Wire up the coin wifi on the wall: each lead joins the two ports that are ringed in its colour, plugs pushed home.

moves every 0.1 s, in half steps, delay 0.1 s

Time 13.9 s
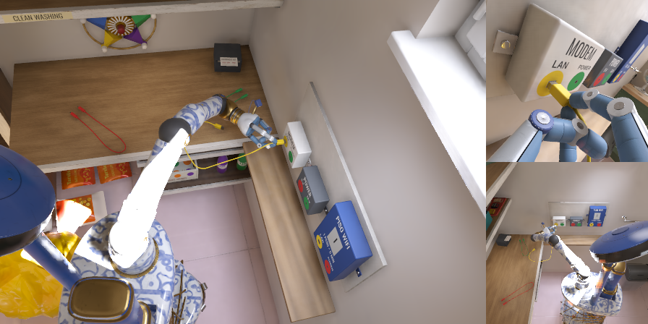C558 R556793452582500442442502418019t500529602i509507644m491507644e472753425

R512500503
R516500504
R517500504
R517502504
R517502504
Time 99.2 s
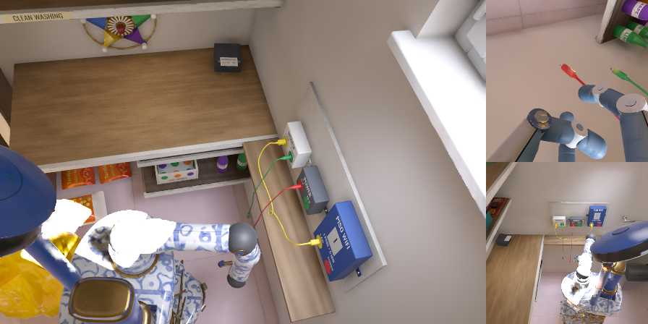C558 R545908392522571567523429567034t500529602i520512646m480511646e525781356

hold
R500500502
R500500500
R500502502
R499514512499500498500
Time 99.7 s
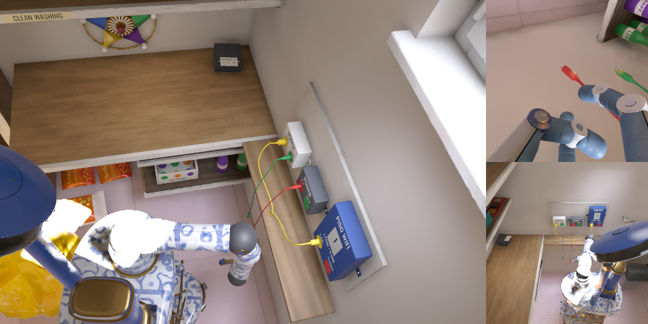C558 R545910394523571567523429567034t500529602i520512646m480511646e526784357

R500528527499500496500
R500536535499500494500
R501536537499500494500
R503526532
R506514526
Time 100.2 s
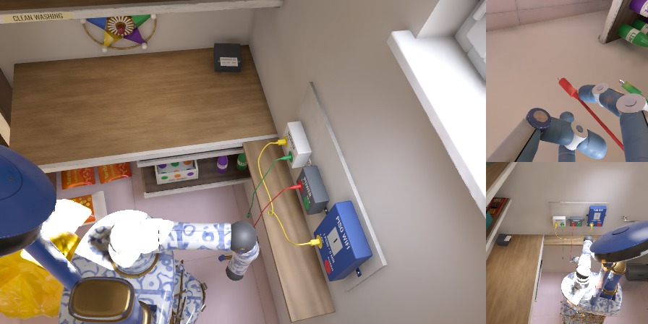C558 R546917401526570567520429567034t500529602i520512646m480511646e527791361

R507506522500502498500
R505502520
R503500511
hold
R500500500
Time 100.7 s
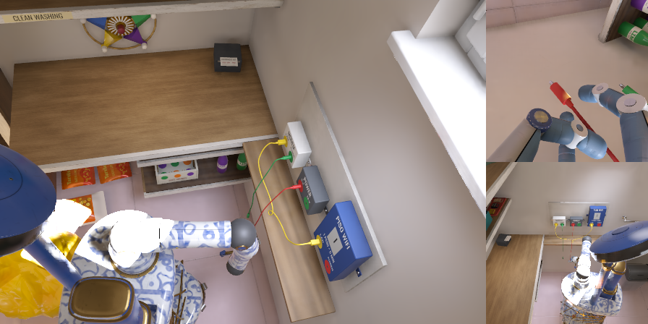C558 R547919406527570567520428567034t500529602i520512646m480511646e527793364

hold
Ri494497501m506497501
Ri488493494m512493494
Ri488493494m512493494
Ri488493493m512493493
Ri489494493m511494493
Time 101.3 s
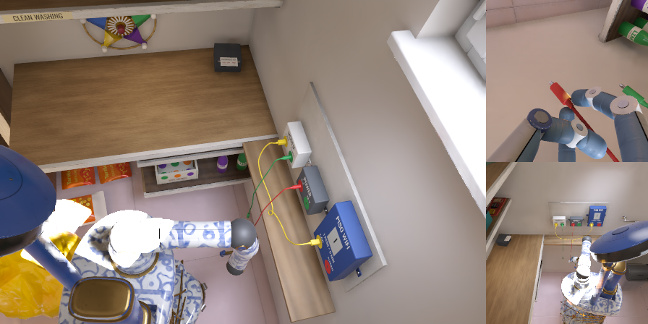C558 R547919406527570567520428567019t500529602i510506642m490506643e527793364

Ri489494492m512495492
Ri489496493
Rt500499498i489498494m511499494
Ri489499495
Rt500499498
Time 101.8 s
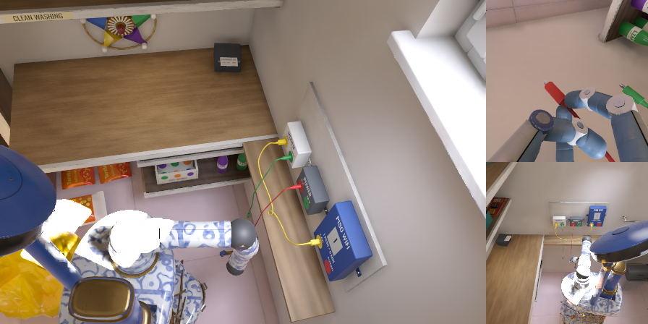C558 R547919406527570567520428567015t500528602i509501640m492501640e527793364

Rt500499498
hold
hold
R502490474495496497500
R505478446488492491500
R506464415482486487500
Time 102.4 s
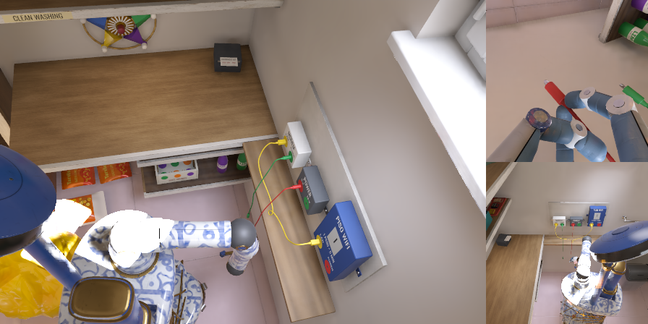C558 R547918404527570566519429568014t500527599i509501640m492501640e526792363

R507458395477484484500
R510452383476482482500
R509452379474482481500
R510452377474482481500
R509450379474482481500
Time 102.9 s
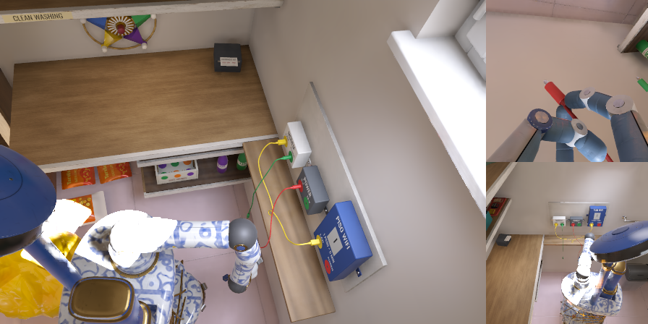C558 R549907377529578555498443582014t500527599i509501640m492501640e525778358

R509444381472480481500
R510440385472482481500
R508430391472482479500
R507420397472480479500
R504410406472480481500e467430484
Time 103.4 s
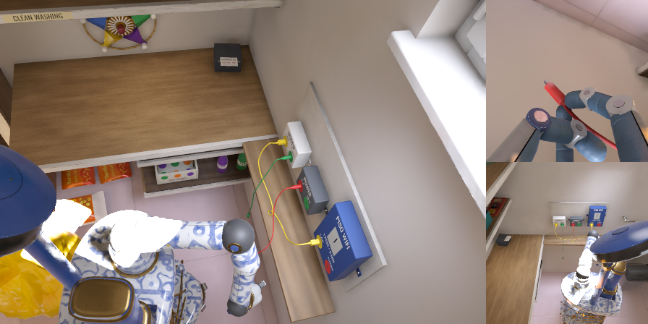C558 R552892345536584541475466591014t500527599i509501640m492501640e521765352

R505404413472480481500
R504400417472480479500
R505398421472482479500
R506394425472480479500
R506390434473476477500
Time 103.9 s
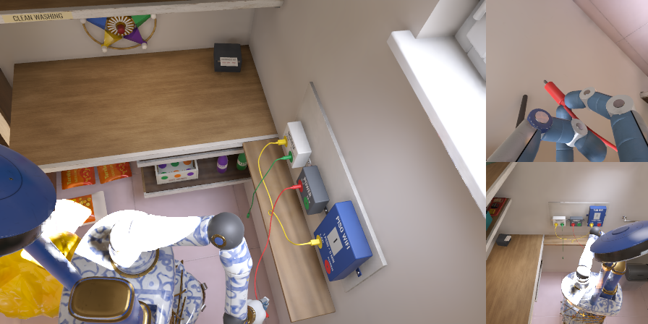C558 R554867322546585527455496589014t500527599i509501640m492501640e511747349

R509382453473468475500
R512376476473462475500
R515376506476456473500
R515380530479454474500
R518384546481450475500
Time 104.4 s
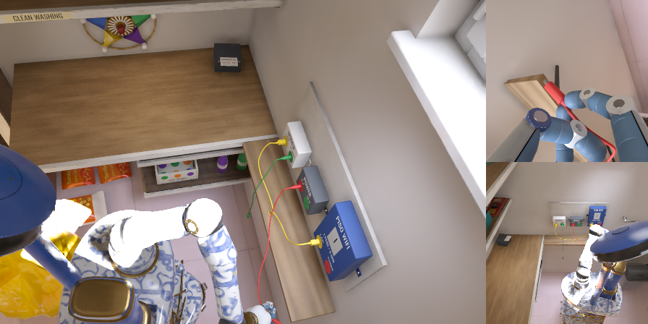C558 R557836312557579523433528569014t500527599i509501640m492501640e495730350

R518384552483450475500
R521384557483448477500
R521388557485450478500
R528400552486456480500
R534420547490464483500
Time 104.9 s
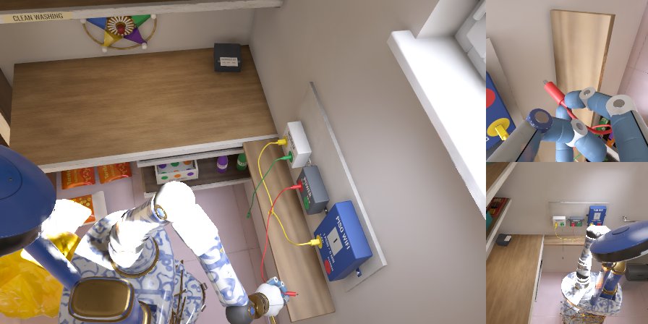C558 R562806326560571538420553528014t500527599i509501640m492501640e478719354

R540446541493476488500
R543472533498488493500
R545490525
R541498518500498498500
R524500510
